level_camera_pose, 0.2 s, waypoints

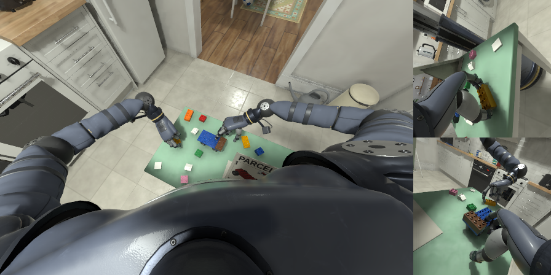R 94 615 250, -22 93 -31, -98 -22 4, 52, tips 15 1 124, 15 94 125, 6 44 74, -10 40 66, -21 39 60. L -155 634 263, 35 93 13, -33 -1 94, 57, tips 15 -12 124, 23 -84 125, 6 -84 125, -10 -40 63, -21 -39 57. Base. Head -13 67. Camera 655, 0 92 39, 100 0 0
R524654312478593469402478504052t500500500i500500500m500500500r500500500l500500500 L461659316535593513467499594057t500500500i500500500m500500500r500500500l500500500 B500500500 E500500

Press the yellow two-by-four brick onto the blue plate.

R524655312480593469402480504049i500493500m501500500r500500499 L461659316535593513467499594042t504453485i499526496m499525493r500500497l501499497
